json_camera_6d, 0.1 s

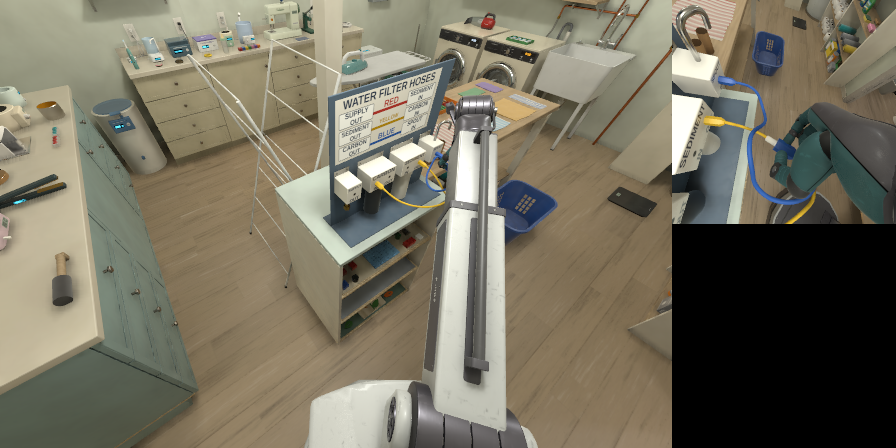R 346 -170 828, -40 50 77, 91 10 40, 0, tips 19 35 105, 19 59 105, 7 33 70, -8 28 64, -17 31 56. Base. Head 0 49. Camera 1682, 0 -66 -75
{"arm": {"position": [0.346, -0.170, 0.828], "rotation": [-0.124, -0.862, 0.491, 0.910, 0.099, 0.404], "gripper": 0.000, "thumb": [0.019, 0.035, 0.105], "index": [0.019, 0.059, 0.105], "middle": [0.007, 0.033, 0.070], "ring": [-0.008, 0.028, 0.064], "little": [-0.017, 0.031, 0.056]}, "base": [0.000, 0.000, 0.000], "head": [0.000, 0.849]}

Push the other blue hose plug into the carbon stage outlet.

{"arm": {"position": [0.307, -0.157, 0.827], "rotation": [-0.276, -0.844, 0.460, 0.896, -0.053, 0.441], "gripper": 0.000, "thumb": [0.022, 0.060, 0.085], "index": [0.026, 0.034, 0.083], "middle": [0.007, 0.032, 0.071], "ring": [-0.008, 0.028, 0.063], "little": [-0.017, 0.031, 0.057]}, "base": [0.000, 0.000, 0.000], "head": [0.000, 0.847]}
